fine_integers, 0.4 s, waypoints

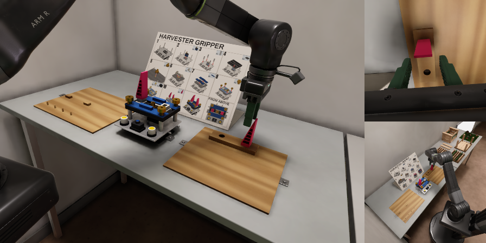R 516 -502 103, 0 1 -100, -98 22 0, 46. Base. Camera -116 -477 399, 85 24 -47, 31 -95 7
51640,-50158,10344,-19558,24495,41,4641,0,0,0

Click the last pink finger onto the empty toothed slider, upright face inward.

51649,-50955,9547,-19562,24511,-38,4641,8,2,0
